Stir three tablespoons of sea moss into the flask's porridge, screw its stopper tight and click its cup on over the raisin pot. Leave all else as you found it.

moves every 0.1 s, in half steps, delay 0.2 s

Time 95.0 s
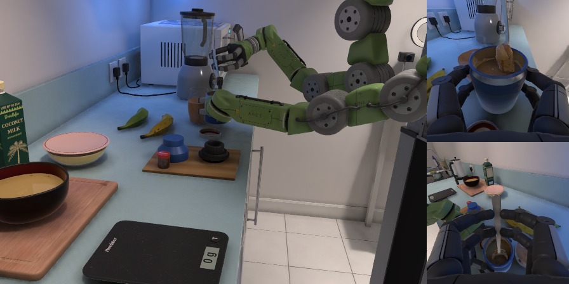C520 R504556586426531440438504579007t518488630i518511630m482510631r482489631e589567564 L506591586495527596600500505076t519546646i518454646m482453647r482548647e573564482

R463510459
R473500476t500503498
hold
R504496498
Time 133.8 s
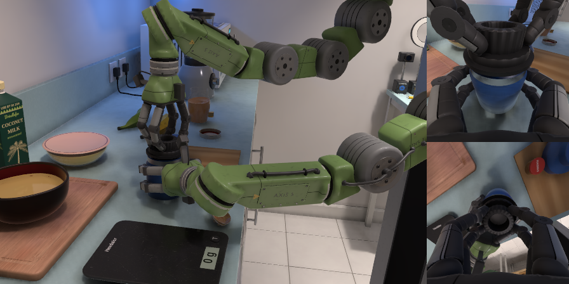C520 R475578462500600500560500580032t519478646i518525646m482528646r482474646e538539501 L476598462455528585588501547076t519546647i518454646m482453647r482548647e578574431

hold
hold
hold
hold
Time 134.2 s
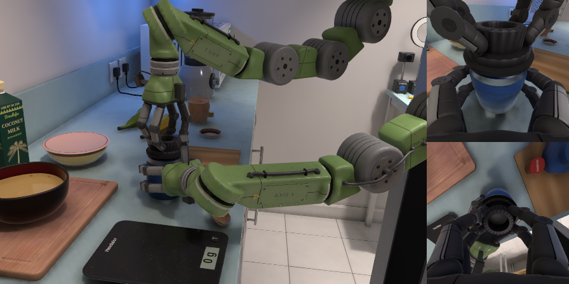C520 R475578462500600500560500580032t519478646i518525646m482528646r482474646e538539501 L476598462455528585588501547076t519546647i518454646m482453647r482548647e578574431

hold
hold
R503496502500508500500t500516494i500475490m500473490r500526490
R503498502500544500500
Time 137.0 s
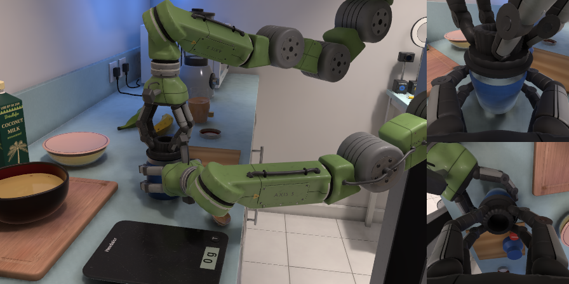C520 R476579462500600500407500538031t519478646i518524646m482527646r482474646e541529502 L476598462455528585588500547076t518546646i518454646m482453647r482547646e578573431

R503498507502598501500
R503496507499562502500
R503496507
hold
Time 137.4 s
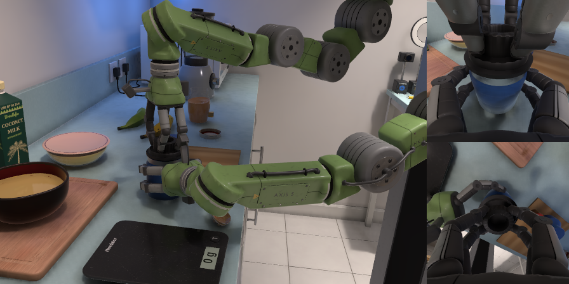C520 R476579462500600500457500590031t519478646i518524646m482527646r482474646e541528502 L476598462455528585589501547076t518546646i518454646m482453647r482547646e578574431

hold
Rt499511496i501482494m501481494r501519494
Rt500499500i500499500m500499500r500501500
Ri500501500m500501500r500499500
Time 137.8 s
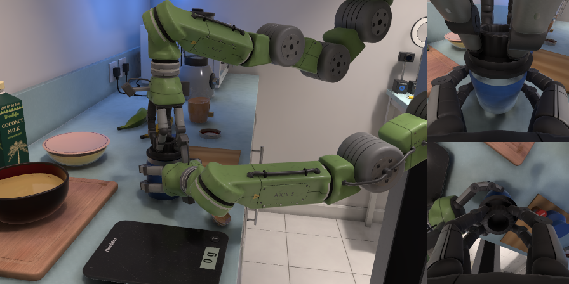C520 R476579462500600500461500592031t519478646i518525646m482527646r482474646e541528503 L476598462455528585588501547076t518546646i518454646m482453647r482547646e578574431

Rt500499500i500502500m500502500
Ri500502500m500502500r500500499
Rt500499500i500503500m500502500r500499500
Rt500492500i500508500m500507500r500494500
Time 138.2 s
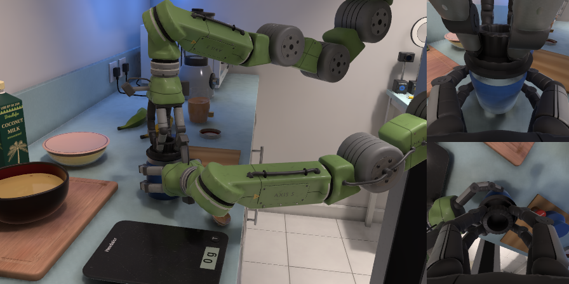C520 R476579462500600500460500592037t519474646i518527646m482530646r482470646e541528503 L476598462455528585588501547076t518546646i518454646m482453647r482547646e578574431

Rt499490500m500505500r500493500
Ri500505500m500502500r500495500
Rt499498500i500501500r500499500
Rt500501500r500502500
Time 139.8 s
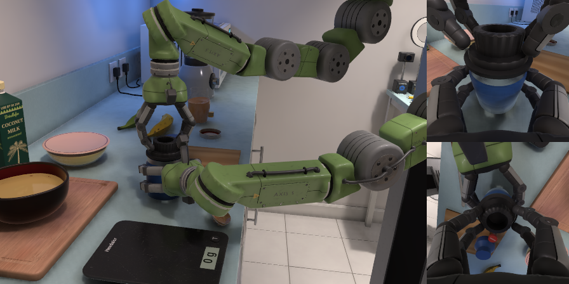C520 R475579462500600500408500461052t519466646i518534646m482534646r482466646e539536502 L476598462455528585588500547076t518546646i518454646m482453647r482547646e578573431

R506498502500394500500
R505498504500394500500e498498499
R503498502500394500500
R503498502500394500500e496498499 Le496512499
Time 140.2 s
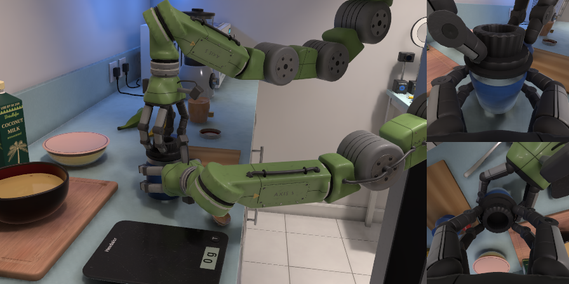C520 R476579462500600500465500406052t519466646i518534646m482534646r482466646e539539501 L476598462455528585588500547076t518546646i518454646m482453647r482547646e578573431

R506500502500394500500
R503498502500392500500e498498499
R503494502500392500500
R505498504500394500500e497498498
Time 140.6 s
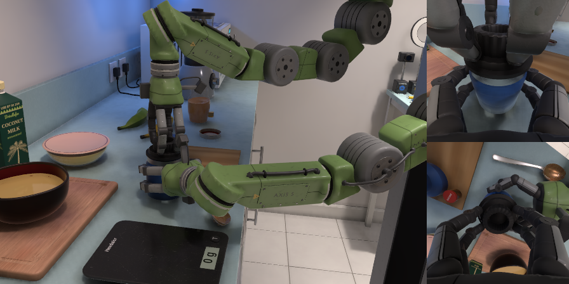C520 R475579462500600500554500416052t519466646i518534646m482534646r482466646e539539501 L476598462455528585588500547076t518546646i518454646m482453647r482547646e578573431

R505500504500394500500e497498500 Le496506499
R503498502500394500500
R503498502500394500500e498500499
R503496502499392502500
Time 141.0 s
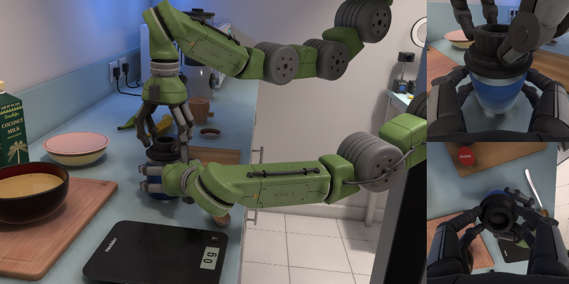C520 R476579462500600500598500481052t519466646i518534646m482534646r482466646e538539501 L476598462455528585588500547076t518546646i518454646m482453647r482547646e578574431

R505498504499394502500e500498500 Le496498499
R505500504500394500500
R503498502500394500500
R503498502500416500500
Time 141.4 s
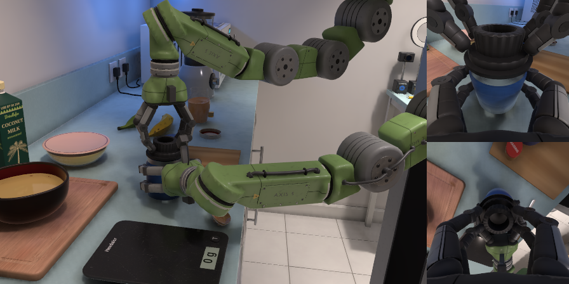C520 R475579462500600500581500558052t519466646i518534646m482534646r482466646e539539501 L476598462455528585588500547076t518546646i518454646m482453647r482547646e578573431

R504496501500460500500
hold
hold
hold
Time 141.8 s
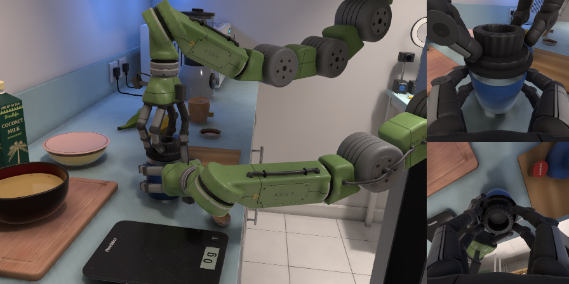C520 R475579462500600500553500585052t519466646i518534646m482534646r482466646e538540501 L476598462455528585588500547076t518546646i518454646m482453647r482547646e578573431

Rt500505500i500495500m500495500r500505500
Rt500511500i500489500m500489500r500511500
Rt500512500i500488500m500488500r500512500
Rt500502499i500496499m500495499r500505499
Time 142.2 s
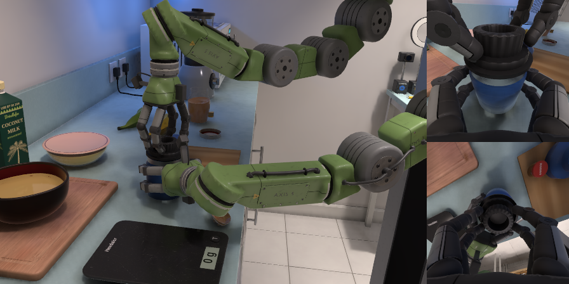C520 R475579462500600500554500584042t519471646i518529646m482530647r482470647e538540501 L476598462455528585588500547076t518546646i518454646m482453647r482547646e578573431

Rt500509496i500483494m500481494r500517494
Rt500517493i500473489m500471488r500527489
Rt500518493i500472489m500470488r500528488
Rr500527489
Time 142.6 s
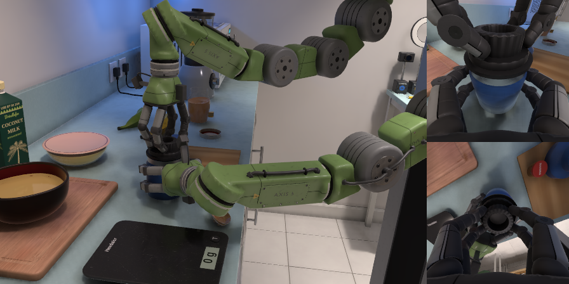C520 R476579462500600500554499584034t519475645i518525646m482527646r482474646e538540501 L476598462455528585588500547076t518546646i518454646m482453647r482547646e578573431

Rt499519493i500470488m500468487r500531487
Rt499521492i500466485m500464484r500534485
Rt499523491i500465484m500463483r500536484
hold
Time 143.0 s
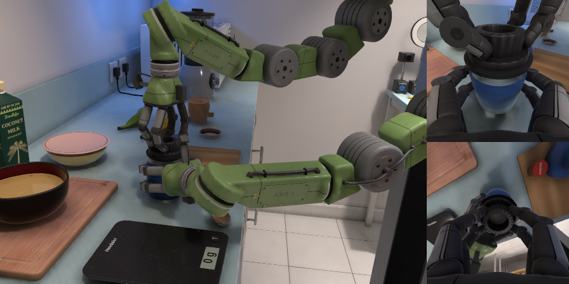C520 R476579462500600501554499584033t519476645i518525645m482526646r482474646e538540501 L476598462455528585588500547076t518546646i518454646m482453647r482547646e578573431

R503496502499522502500
R503496502499564502500t499519492i500468486m500466485r500532486
R503496502500594500500t499518493i500470487m500468486r500530487
R503496502500600500500t499514495i500476491m500474490r500525491
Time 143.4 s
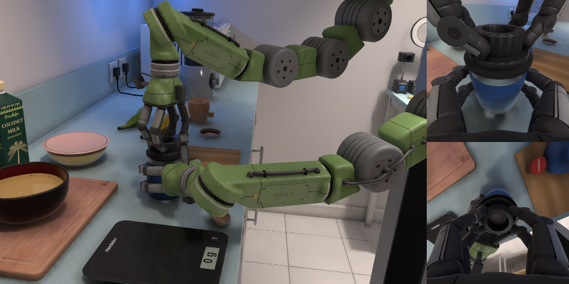C520 R476579462500600500571500570033t519476645i518525645m482526646r482475646e539540501 L476598462455528585588500547076t518546646i518454646m482453647r482547646e578573431

R503496502500602500500
R503496502499602502500t499516495i500474490m500472489r500527490
R503496502500602503500t499519493i500470487m500468486r500531487
R502496501500602500500t499521492i500466485m500464484r500534485
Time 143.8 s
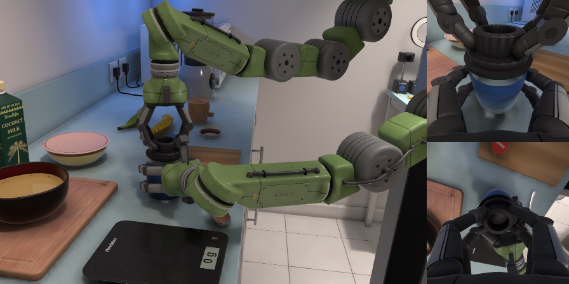C520 R476579462500600500599500510033t519476645i518525645m482526646r482474646e539537502 L476598462455528585588500547076t518546646i518454646m482453647r482547646e578573431

R502496501500602500500t499523491i500465484m500463483r500536483
R502496501500602500500
R502496501499602502500
R500496503499602502500
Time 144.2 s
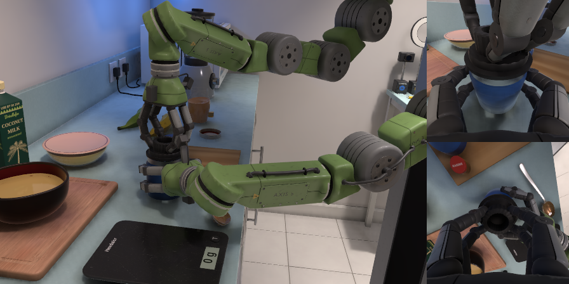C520 R476580462500600501578500438033t519476645i518525645m482526646r482475646e540533502 L476598462455528585589500547076t518546646i518454646m482453647r482547646e578573431

R500496503500602500500e496488499
R500496503500602500500e496500499
R500496503500602500500e496500499
R500496503500602500500e497498500
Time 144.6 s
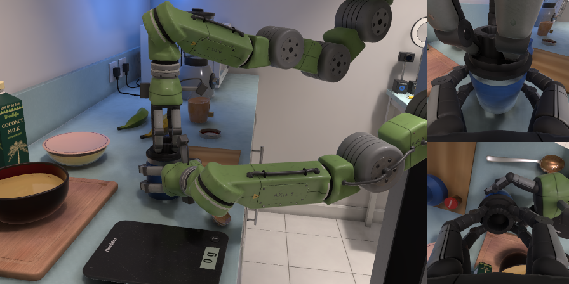C520 R476580462500600500512500401033t519476645i518525645m482526646r482475646e541530503 L476598462455528585588500547076t518546646i518454646m482453647r482547646e578574431

R500496503502602501500e497496500
R500496503502602501500e498496499
R500496503499602502500e497500500
R499496504499602502500e496500499 Lt501470494i499548486m499548486r499451487
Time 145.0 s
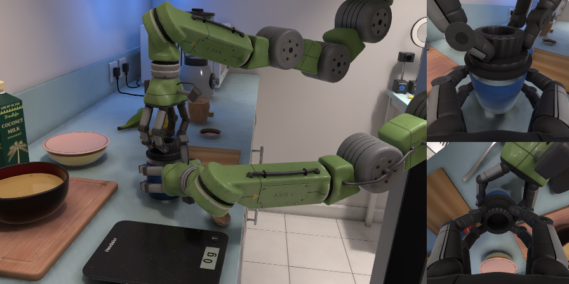C520 R476580462500600501432501427033t519476645i518524645m482526646r482474646e541530502 L476598462455528585588500547076t518546646i518454646m482453647r482547646e578574431

R499496504500596500500e496498499
R502496504500588500500 Li499548486m499548487r499451487
R502496504500574500500e496502499 Lt500470495i499548486m499548487r499451487e498498499
R499496504500562500500 Li499548486m499548486r499451487
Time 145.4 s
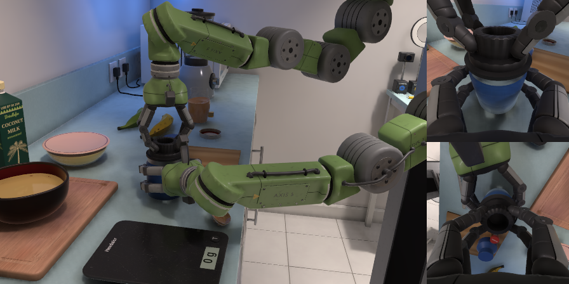C520 R476580462500600500402500482033t519476645i518524645m482526646r482474646e541530503 L476598462455528585589500546076t519546646i518454646m482453647r482547646e578574431

R499496504500552503500
R499496504500542503500 Li499549486m499548487r499452488
R502498504500530500500 Li499548486m499548487r499452488
R501496506500518500500 Li499548486m499548487r499452488
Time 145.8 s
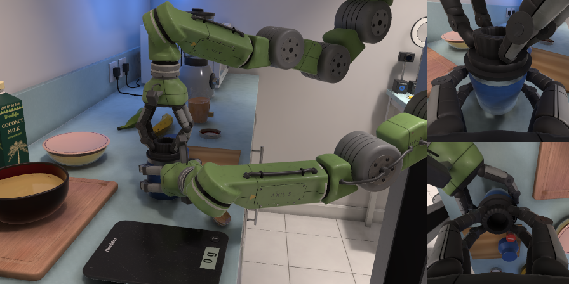C520 R476580462500600500403500525033t518475645i518524645m482526646r482474646e541529503 L476598462458528586590500544075t519545646i518454647m482453647r482547646e577573431

Li499548486m499548487r499452488
Li499548486m499549486r499452488
hold
R499498504502520501500e494506498 Li499548486m499548487r499452488e514508505
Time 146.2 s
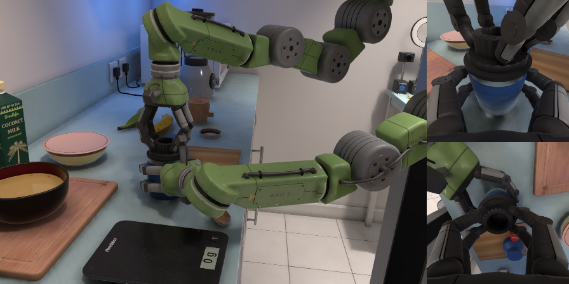C520 R476580462501600500404501528033t518475645i518524645m482526646r482474646e541529503 L476598462459528587590500543075t519545646i518454647m482453647r482547646e576572431

R499498504502540501500e496508499
R498498506502544501500
R499498509502528501500 Li499548485m499549486r499453488
hold
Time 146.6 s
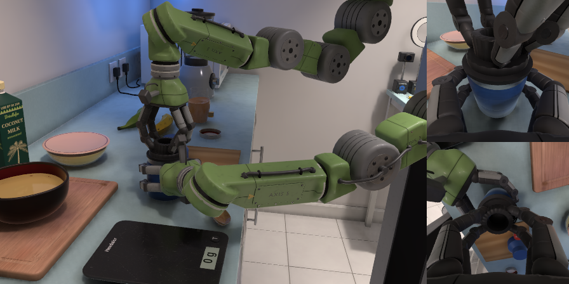C520 R476580461500600500410500544033t518475645i518524645m482525646r482474646e541530502 L476598463459528587590501543073t519544646i518455647m482452647r482546646e576572431

R500498510
hold
R500498507502508501500t500512496i500483494m500481494r500520494
R500496503502502501500t500499500i500499500m500499500r500501500
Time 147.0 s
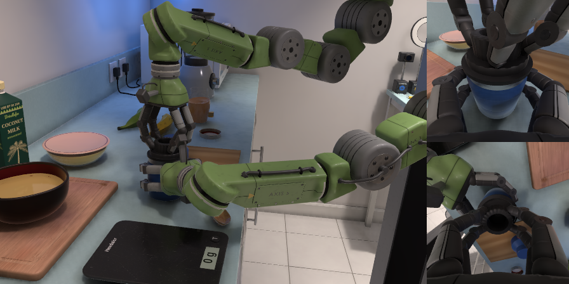C520 R476580461500600500411501545032t518475645i518523645m482525646r482473646e541530502 L476598463459528587591501542073t519544646i518455647m482452647r482546646e576572431

R502496501500502500500i500501500m500501500r500499500
R502496504500504500500t500499500i500502500m500501500
Rt500499500i500503500m500501500r500500499
R503498507t500498500i500503500m500502500r500499500
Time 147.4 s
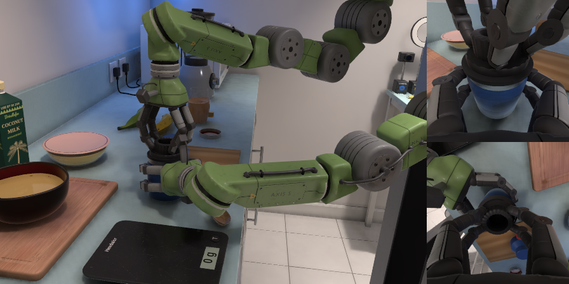C520 R476580461501600499410501544036t518473646i518524646m482528646r482470646e541529502 L476598462457528586589501545073t519544646i518455647m482452647r482546646e577573431

Rt500492500i500511500m500508500r500493500
Rt500486500i500515500m500512500r500487500
Rt500486500i500512501r500490500
Rt500494500m500506500r500495500
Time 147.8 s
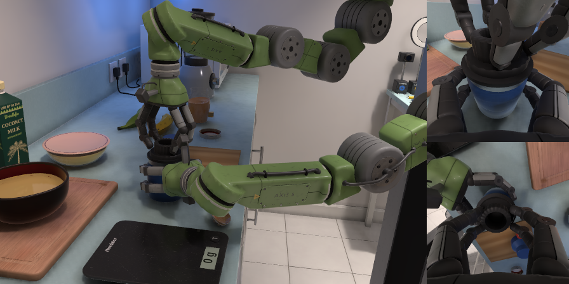C520 R476579461500600500411500545050t518466646i518532646m482533646r482466646e541529502 L476598462455528585588501547073t519544646i518455647m482452647r482546646e578574431

Rt500501500
R503486510496498502500
R501464523489494505500
R495456548481492506500e506518546 Le496496499
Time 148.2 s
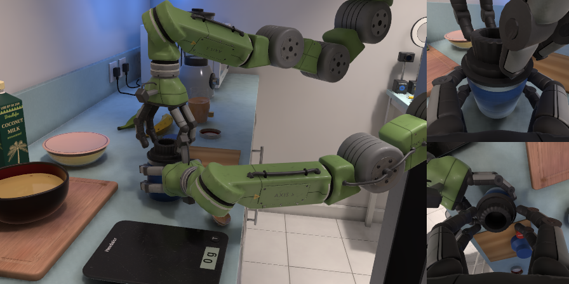C520 R476579461500600500411501545067t518458646i518540647m482540646r482459646e541529502 L476598462455528585588501547073t519544646i518455647m482452647r482546646e578574431

R491464577471488509500
R487488597463484513500
R484516607461484516500
R486538594465486514500
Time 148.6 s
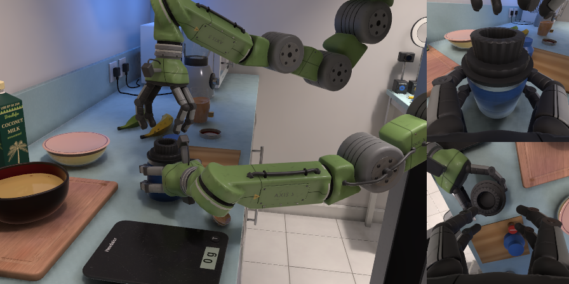C520 R473572476493597478407502536066t518459646i518540647m482540646r482459646e545537517 L476598462455528585588501547073t519544646i518455647m482452647r482546646e578574431

R493548564475490511500
R497544535485494507500
R500534517492496504500
R500522507
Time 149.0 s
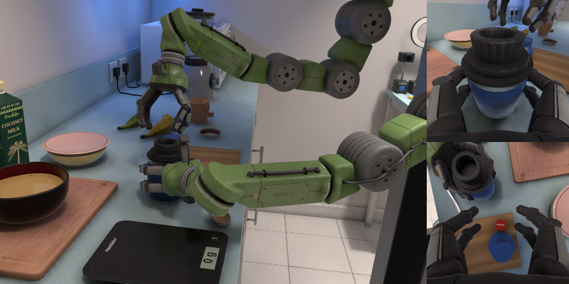C520 R471580490488590459404500529066t518459646i518540647m482540646r482459646e549549529 L476598462455528585588501547073t519544646i518455647m482452647r482546646e578574431

hold
R503500500
hold
hold
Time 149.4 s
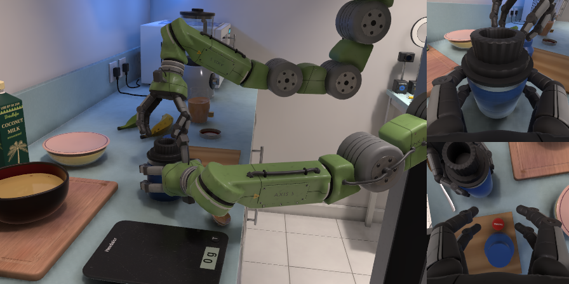C520 R470584491488589457404500527066t518459646i518540647m482540646r482459646e550553532 L476598462455528585588501547073t519544646i518455647m482452647r482546646e578574431

hold
hold
hold
R503498500
